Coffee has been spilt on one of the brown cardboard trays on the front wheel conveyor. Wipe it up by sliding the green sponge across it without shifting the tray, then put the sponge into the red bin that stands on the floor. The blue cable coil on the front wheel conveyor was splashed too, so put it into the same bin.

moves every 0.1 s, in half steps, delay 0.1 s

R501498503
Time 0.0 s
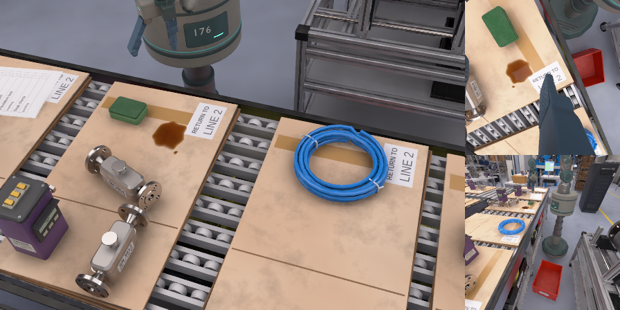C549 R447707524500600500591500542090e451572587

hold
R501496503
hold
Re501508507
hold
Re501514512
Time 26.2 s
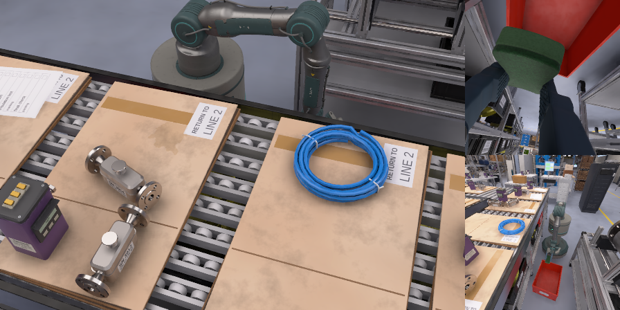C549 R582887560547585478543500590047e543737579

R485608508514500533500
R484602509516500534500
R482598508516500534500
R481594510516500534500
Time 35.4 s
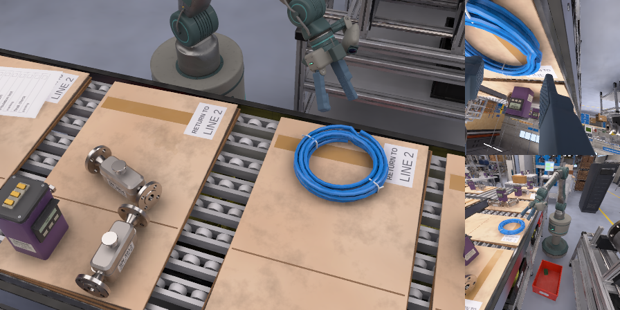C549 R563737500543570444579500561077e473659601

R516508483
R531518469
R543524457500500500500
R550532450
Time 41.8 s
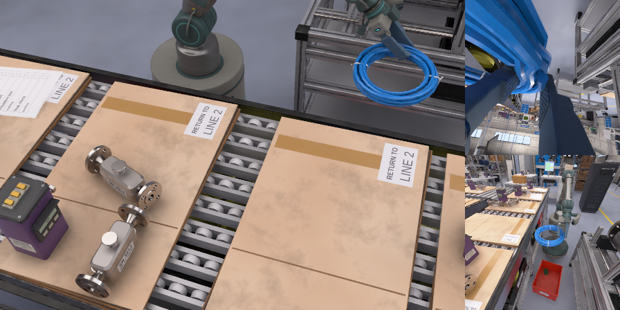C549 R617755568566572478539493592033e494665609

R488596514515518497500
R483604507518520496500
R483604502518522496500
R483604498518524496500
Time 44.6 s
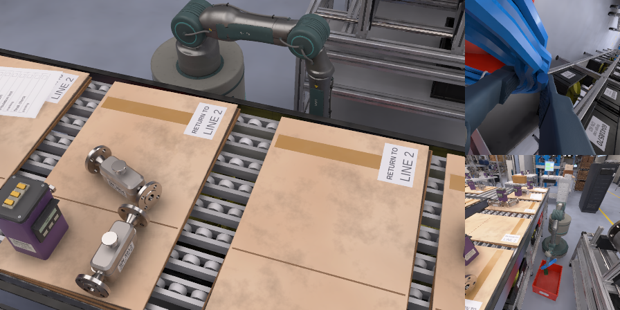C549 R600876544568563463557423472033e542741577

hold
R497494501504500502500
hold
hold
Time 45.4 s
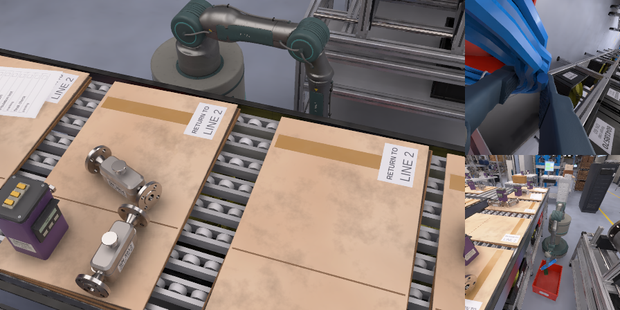C549 R600880544568564464556423471033e542744576

R498590504
R498602504
R496608503
R495606502
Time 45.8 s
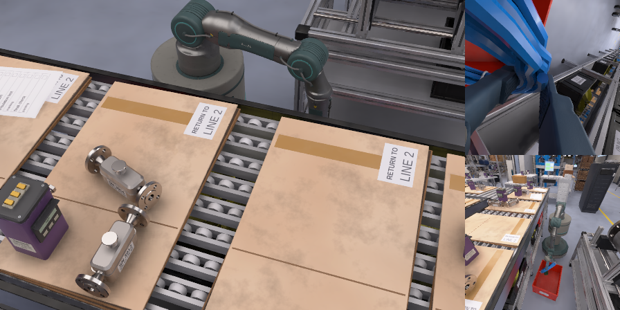C549 R600904544568563464556422471033e542769576

R495604502
R496602503
R496594503
R496580503
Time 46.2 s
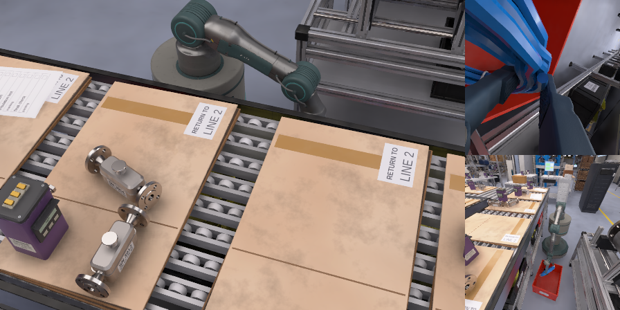C549 R600926544568563464556423471033e537793579

R496560503
R496544503
R497526501
R497514501
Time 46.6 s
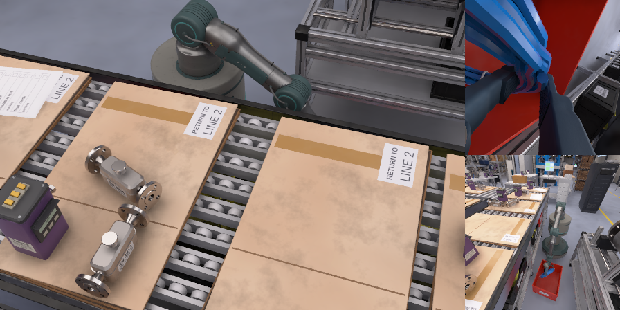C549 R600938544568564464557423471033e532805581

hold
hold
hold
R499498502501500498540
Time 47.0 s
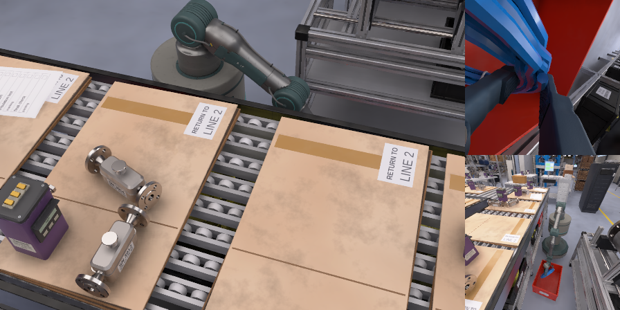C549 R600939544568564464557423470033e531806581

R499498502501500498540
R497498501500500500540
R497496501499500502537
hold
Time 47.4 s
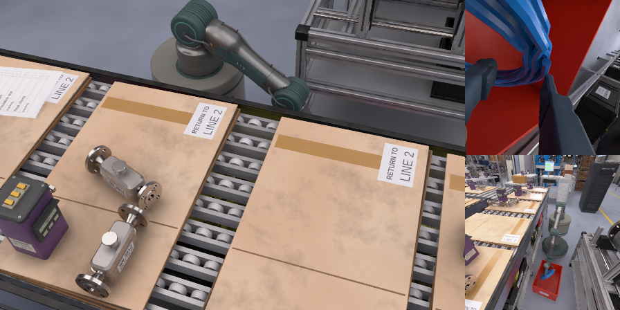C549 R599939545568564464557423471074e531806582

hold
hold
R497492501
R491482504
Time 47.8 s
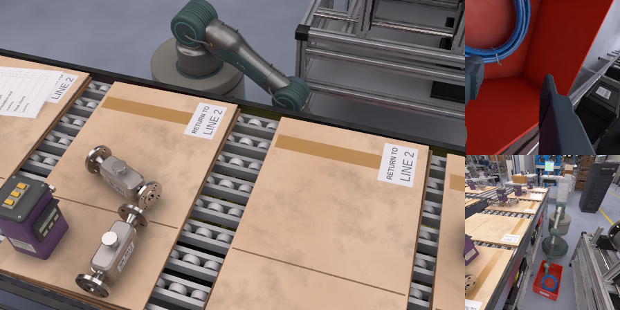C549 R599939545568564464557423471077e531806582

R487474507
R485464508
R481454510
R479440509
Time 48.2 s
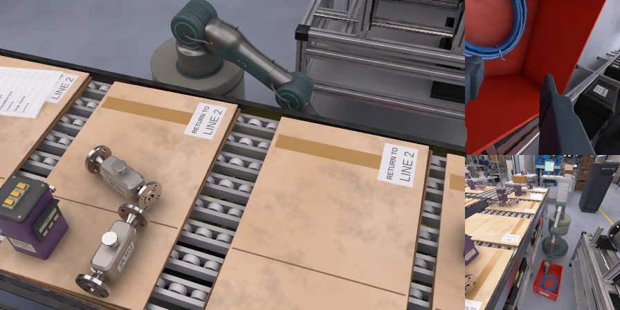C549 R596932546568564464557423471077e535797580

R481428510
R484414509
R485404508
R486398506
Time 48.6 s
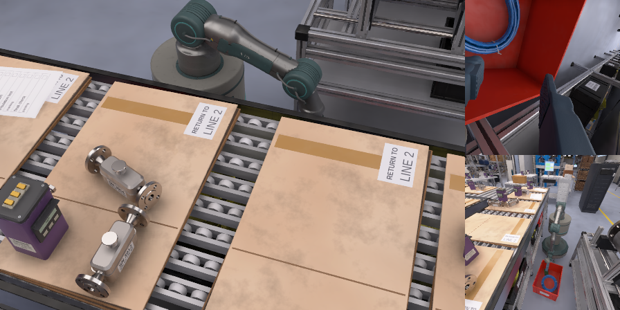C549 R592915548568564464557423471077e541779577

R486396506
R487402507
R487414507
R490434506
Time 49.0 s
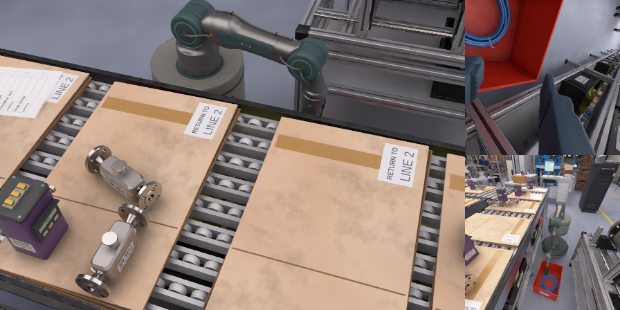C549 R589895550568564464557423470077e543758576

R494454503
R497474501
hold
hold
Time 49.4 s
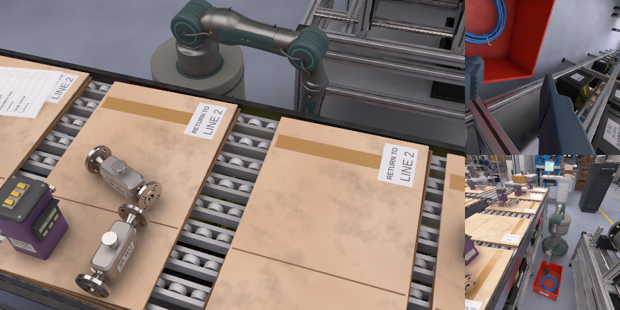C549 R589889550568564464557423470077e543752576

hold
R499496502
hold
hold
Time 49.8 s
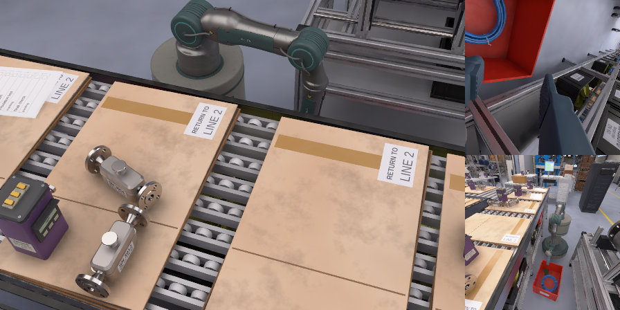C549 R589889550568564464557423470077e543752576

hold
hold
hold
hold
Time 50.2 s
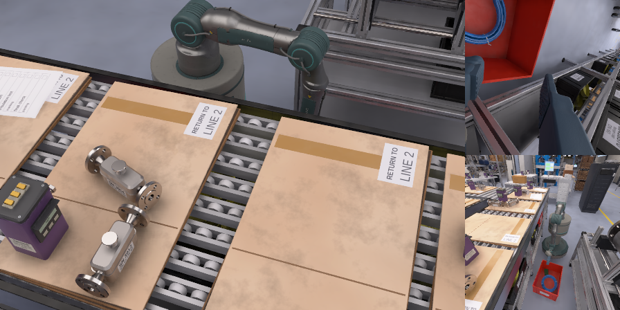C549 R589889550568564464557423470077e543752576

hold
hold
hold
hold
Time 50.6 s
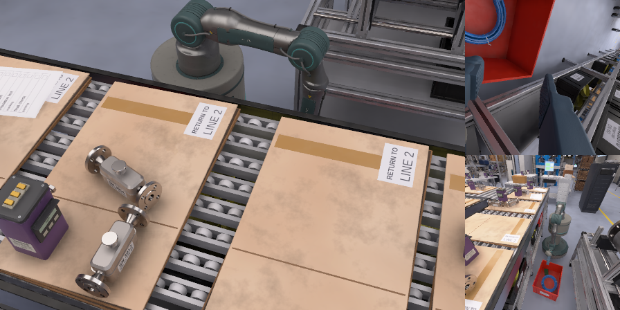C549 R589889550568564464557423470077e543752576

hold
hold
hold
hold
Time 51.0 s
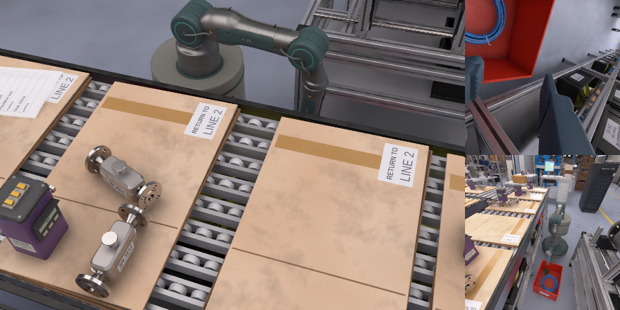C549 R589889550568564464557423470077e543752576

done
